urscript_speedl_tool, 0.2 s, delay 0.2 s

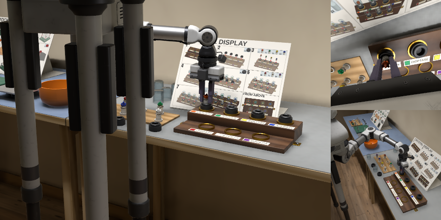R 147 469 1658, 0 100 1, 87 0 -50, 20. Base. Camera 1355, 0 29 96, 100 0 0

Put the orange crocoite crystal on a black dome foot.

speedl(in_tool([-0.001, 0.000, 0.002, 0.00, 0.00, 0.00]), a=5)
rq_move(157)
set_base([0.000, 0.000, 0.00])
